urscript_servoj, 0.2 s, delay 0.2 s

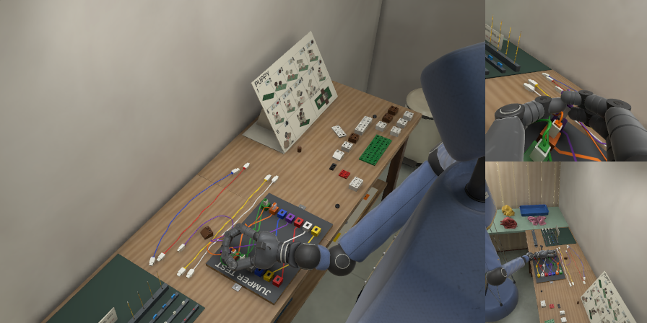R joints 30 44 -93 106 50 -18 105, 695 -82 66, 89 42 -16, 45 -79 41, 0, tips 0 -11 159, 15 1 156, -15 14 161. Torso joints 844. Base. Camera -80 654 1445, 49 -52 -69, -73 -68 -1
servoj([0.5218, 0.7756, -1.6163, 1.8495, 0.8643, -0.3102, 1.8333])
rq_move(255)
set_thumb([0.000, -0.011, 0.159])
set_index([0.015, 0.001, 0.156])
set_middle([-0.015, 0.014, 0.161])
set_torso([0.844])
set_base([0.000, 0.000, 0.0000])

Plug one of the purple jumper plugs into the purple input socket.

servoj([0.5229, 0.7797, -1.6177, 1.8486, 0.8579, -0.3037, 1.8376])
set_thumb([0.000, 0.008, 0.146])
set_index([0.015, -0.004, 0.152])
set_middle([-0.015, -0.008, 0.150])
set_base([0.000, 0.000, 0.0001])
